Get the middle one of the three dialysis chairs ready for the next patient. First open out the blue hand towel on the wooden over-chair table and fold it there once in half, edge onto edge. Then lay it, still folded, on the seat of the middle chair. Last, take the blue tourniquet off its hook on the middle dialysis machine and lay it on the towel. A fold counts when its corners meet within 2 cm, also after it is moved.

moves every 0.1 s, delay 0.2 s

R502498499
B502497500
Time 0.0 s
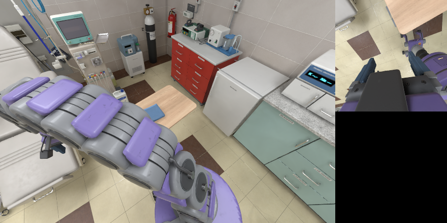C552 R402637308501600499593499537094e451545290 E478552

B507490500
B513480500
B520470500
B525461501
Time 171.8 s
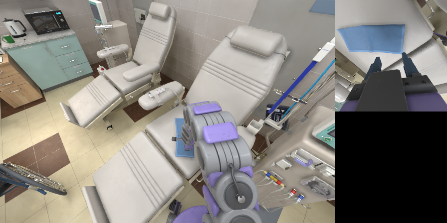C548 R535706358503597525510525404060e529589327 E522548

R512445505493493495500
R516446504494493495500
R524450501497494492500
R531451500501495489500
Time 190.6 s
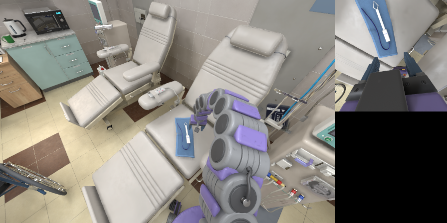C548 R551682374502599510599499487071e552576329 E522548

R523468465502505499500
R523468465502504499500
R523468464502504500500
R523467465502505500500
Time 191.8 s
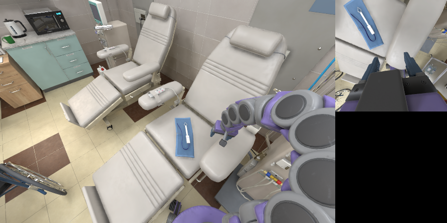C548 R571653342506598520596500472071e568546289 E522548

hold
hold
hold
hold
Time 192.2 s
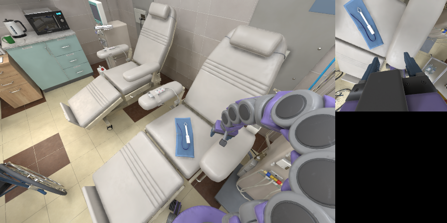C548 R571652342506598519596500472071e568546289 E522548

hold
hold
hold
hold
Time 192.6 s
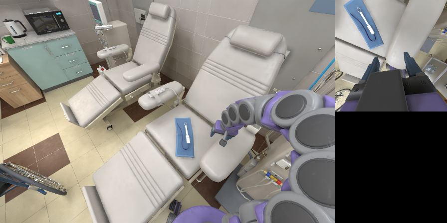C548 R571652342506598519596500472071e568546289 E522548

done
